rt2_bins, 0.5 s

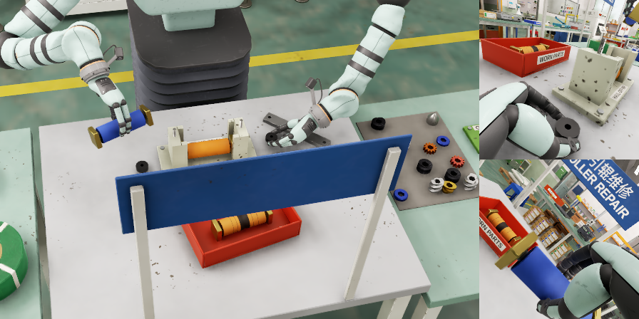R 477 -235 181, 30 10 -95, 90 31 31, 31, tips 13 17 104, 18 60 105, 3 60 106. L 418 141 14, -38 -73 -57, -89 46 0, 15, tips 13 -19 105, 12 -56 106, 5 -38 53. Base. Camera 1574 -274 1263, -65 19 -74, 22 97 5

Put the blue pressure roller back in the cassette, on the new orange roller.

0 128 128 128 128 128 128 205 129 128 128 128 127 127 128 128 128 128 128 128 128 128 128 167 128 136 128 128 118 128 128 129 131 128 128 128
